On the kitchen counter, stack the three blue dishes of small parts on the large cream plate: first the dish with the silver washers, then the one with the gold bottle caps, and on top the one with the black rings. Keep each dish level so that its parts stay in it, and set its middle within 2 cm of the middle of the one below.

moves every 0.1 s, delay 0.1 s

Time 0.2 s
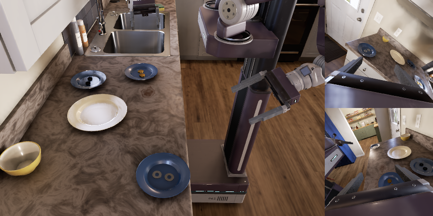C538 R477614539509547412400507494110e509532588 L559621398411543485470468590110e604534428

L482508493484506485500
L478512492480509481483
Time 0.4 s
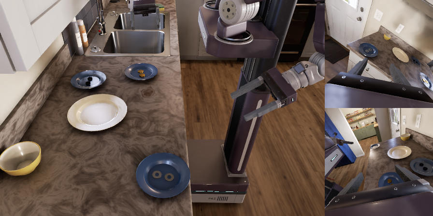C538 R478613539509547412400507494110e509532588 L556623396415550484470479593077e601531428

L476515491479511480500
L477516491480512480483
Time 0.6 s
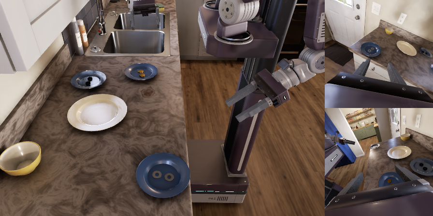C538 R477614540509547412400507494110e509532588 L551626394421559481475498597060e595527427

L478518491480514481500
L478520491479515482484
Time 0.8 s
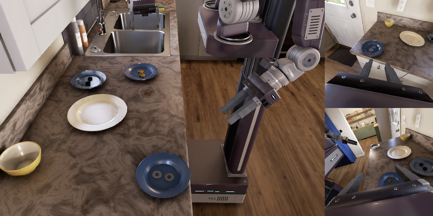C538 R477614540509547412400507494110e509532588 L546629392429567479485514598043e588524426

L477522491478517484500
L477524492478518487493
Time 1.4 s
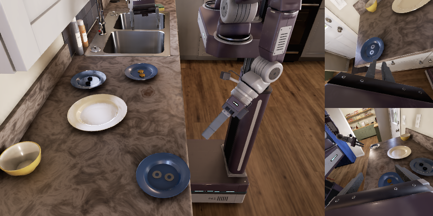C538 R477614540509547412400507494110e509532588 L532645386438573470530557576020e574531417

L482522491473514498500
L484520491474512498500
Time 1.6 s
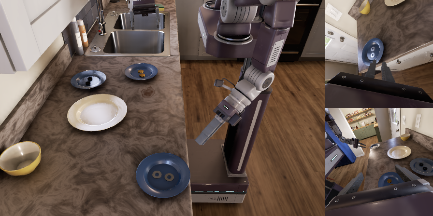C538 R477614539509547412400507494110e509532588 L527650384436568464540570560020e571539412

L488516493479509499500
L492510495485506499500
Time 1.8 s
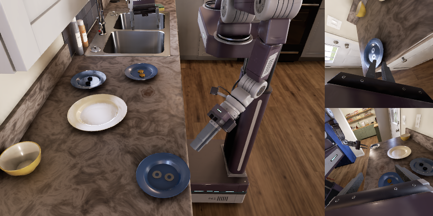C538 R477614539509547412400507494110e509532588 L524655382434562458546578543020e570547409

L496505498491503500500
hold
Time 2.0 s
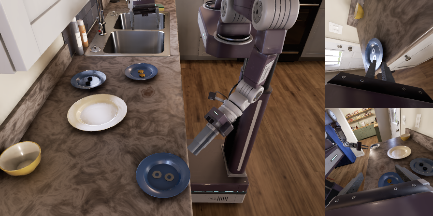C538 R477614539509547412400507494110e509532588 L522657381432559455548581534020e569553407

hold
hold
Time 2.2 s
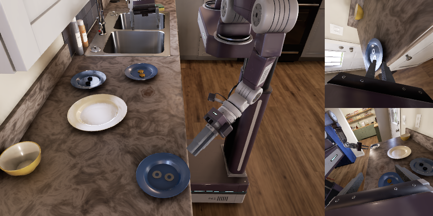C538 R477614539509547412400507494110e509532588 L522657381432557454547582532020e569555406

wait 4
L501498501
hold
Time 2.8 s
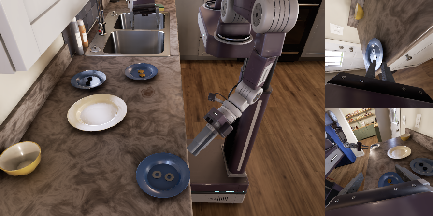C538 R477614539509547412400507494110e509532588 L522657381432557454547582532020e569555406

hold
L500500501499500501500
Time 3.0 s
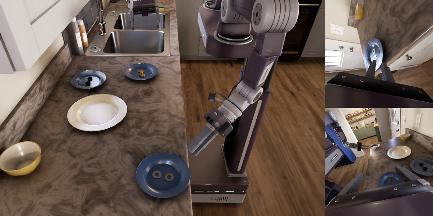C538 R477614539509547412400507494110e509532588 L522657381432557454547582532020e569554407

L499505500496500505500
L497510498493500510500
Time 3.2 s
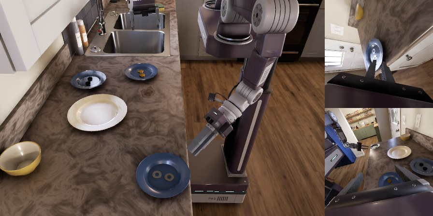C538 R477614540509547412400507494110e509532588 L522657381431556454546583531020e569555406

L494512495492500512500
L491512493493500511500
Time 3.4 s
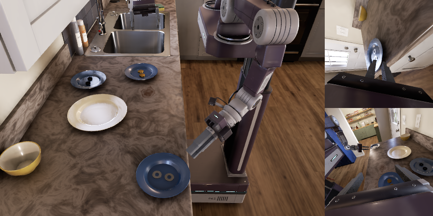C538 R477614540509547412400507494110e509532588 L521660380427548451539588527020e571562405

L488509492495500507500
L486506492497500504500
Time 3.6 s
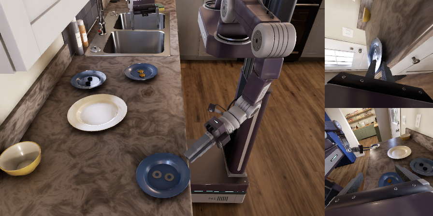C538 R477614539509547412400507494110e509532588 L519662378424540449533592522020e572571405

L487502493
L489500494499499501500
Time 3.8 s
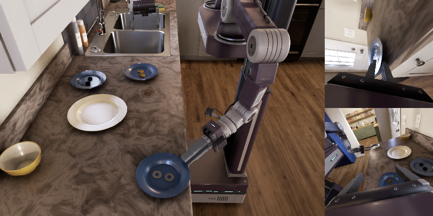C538 R477614539509547412400507494110e509532588 L516664376423537448531593521020e570575405

L494499497
hold
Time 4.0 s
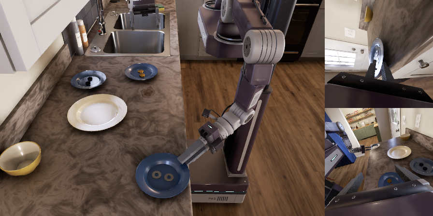C538 R477614539509547412400507494110e509532588 L514664375423536448530593520020e567575405

hold
L501499501500500500480
hold
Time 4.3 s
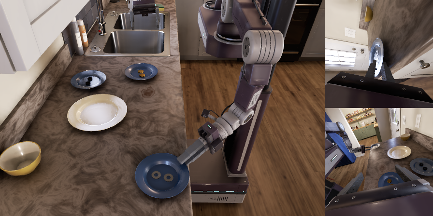C538 R477614539509547412400507494110e509532588 L514664375423536447530593520020e566576405

hold
hold
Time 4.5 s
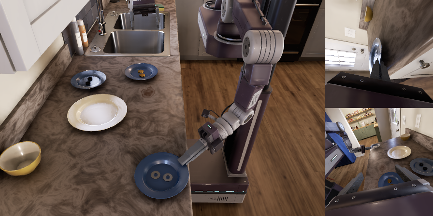C538 R477614539509547412400507494110e509532588 L514664375423537448530593520004e566576405

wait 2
L499491502499501502500
L495484505498502504500
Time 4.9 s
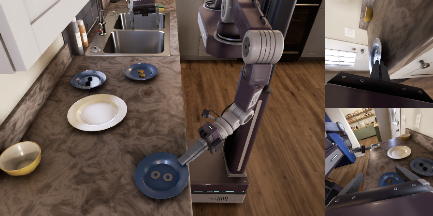C538 R477614539509547412400507494110e509532588 L514664375423537448530593520004e566576405

L487481514497505504500
L478483524498509503500
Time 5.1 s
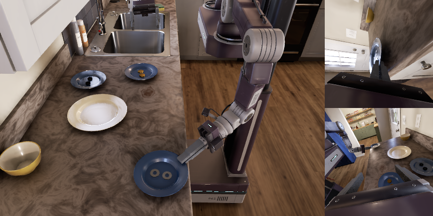C538 R477614539509547412400507494110e509532588 L513661376422535448529594519004e566574405

L469486532499513502500
L464489536499515501500
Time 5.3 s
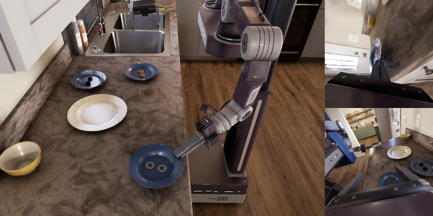C538 R477614539509547412400507494110e509532588 L508658380418533453528594517004e564572405

L463493538499515501500
L463494539500515501500
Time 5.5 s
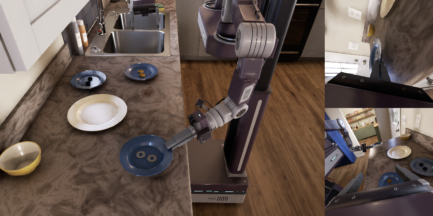C538 R477614539509547412400507494110e509532588 L500656387414533462530594513004e558571405

L463495539500515501500
R501499501 L463496539500515501500
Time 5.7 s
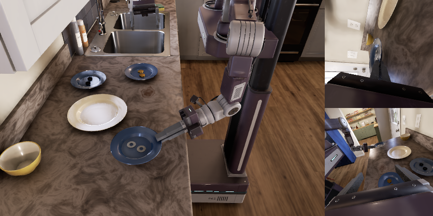C538 R477614539509547412400507494110e509532588 L492655395410533471531594510004e552570406

L463497539500515501500
L463497539500515501500
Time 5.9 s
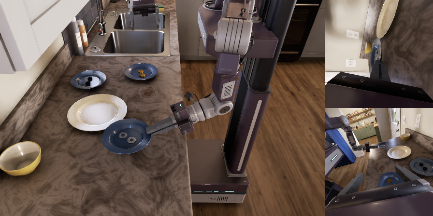C538 R477614539509547412400507494110e509532588 L484655403407533481532594507004e545569408

L463498539500514501500
L463498539500514502500
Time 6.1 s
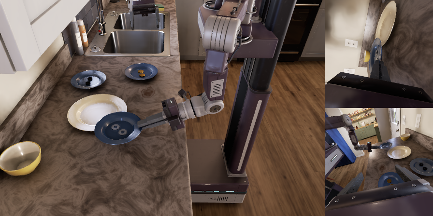C538 R477614539509547412400507494110e509532588 L476654411406533492533594503004e537569411

L463498538500515502500
L464499537500515501500
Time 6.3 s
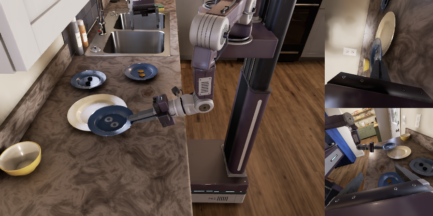C538 R477614539509547412400507494110e509532588 L467654419405533501533595500004e530569414

L467499535500514501500
L470498532500512501500
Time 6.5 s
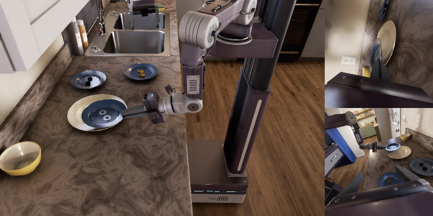C538 R477614539509547412400507494110e509532588 L459655427406533512532595496004e523569419

L478499524500509501500
L486499516500505501500
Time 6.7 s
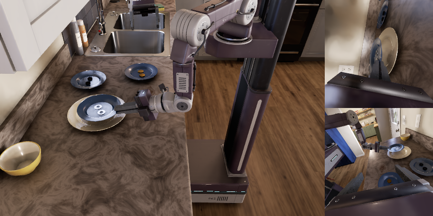C538 R477614539509547412400507494110e509532588 L452655434408533521532595493004e518569423

L494499507500502501500
L499498502500501501500
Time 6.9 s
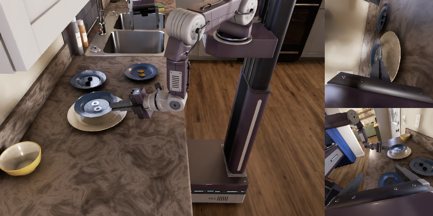C538 R477614540509547412400507494110e509532588 L449655438409533525532595492004e516569425

hold
L501498500
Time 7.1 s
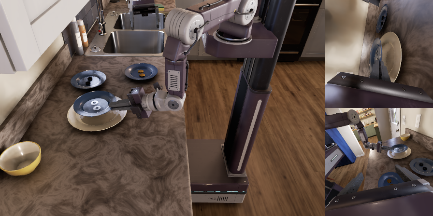C538 R477614539509547412400507494110e509531588 L448655438409533526531595491004e515569425

hold
hold
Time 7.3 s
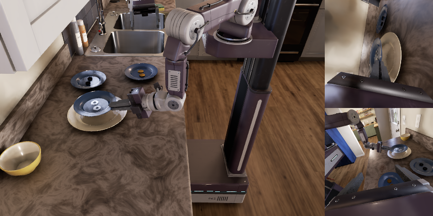C538 R477614539509547412400507494110e509532588 L448655438409533526531595491004e515569425

hold
L502503500
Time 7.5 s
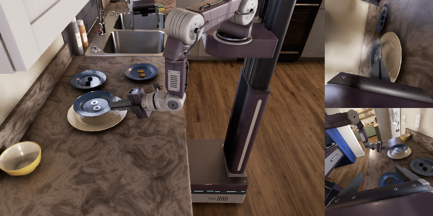C538 R477614539509547412400507494110e509532588 L448655438409533526531595491004e515569425

L503508499500500500500
L503510499499500498500
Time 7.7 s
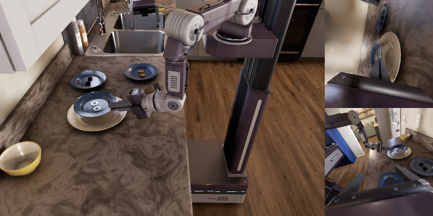C538 R477614539509547412400507494110e509532588 L448656438409533526532594491004e515570425

L502509500499499497500
L502508501499500497500
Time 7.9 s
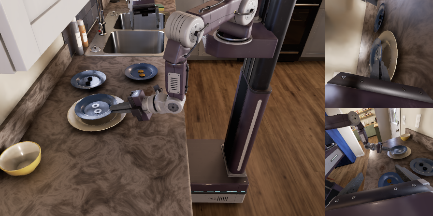C538 R477614539509547412400507494110e509532588 L448659438410535525534594490004e515571425

L501506502499500497510
L501502501499500498509
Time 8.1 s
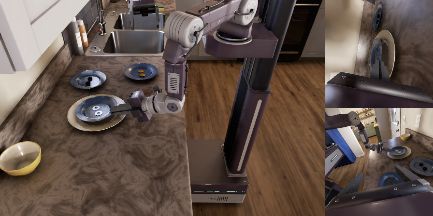C538 R477614539509547412400507494110e509532588 L449661438411538525536593490004e515572426

hold
hold
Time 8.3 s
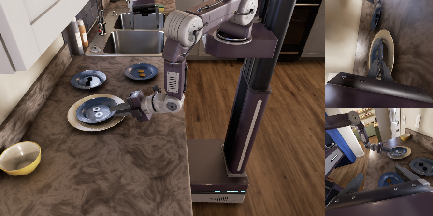C538 R477614539509547412400507494110e509532588 L448661438411539525538592489014e515571426

hold
hold
L501500501498500493500
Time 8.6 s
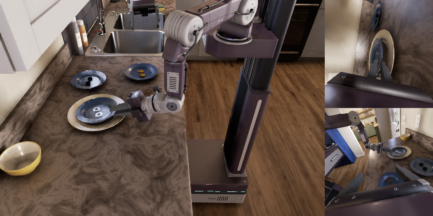C538 R477614539509547412400507494110e509532588 L449661438411539525537592489013e515571426

L501500501496500486500
L501499500495500483500
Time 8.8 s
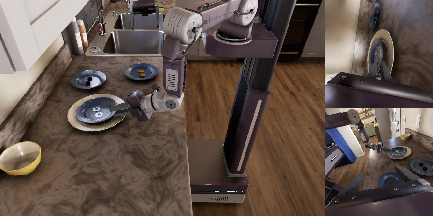C538 R477614539509547412400507494110e509532588 L449661438414545524544589488013e514569427

L502499501495500483500
L505498500495500485500
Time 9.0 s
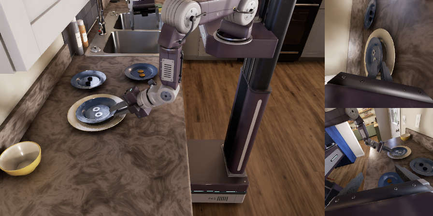C538 R477614539509547412400507494110e509532588 L449662438421557522554582485013e512562429

L507497498496500487500
L510496497498500491500
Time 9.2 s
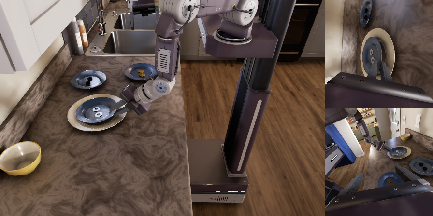C538 R477614540509547412400507494110e509532588 L450661438427565520563576482013e511556432

L513495497499500494500
L518492496499500497500
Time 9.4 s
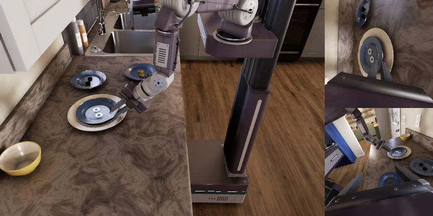C538 R477614540509547412400507494110e509532588 L452661437431570519567572481013e511552433

L521488495499500498500
L525482499499502497500
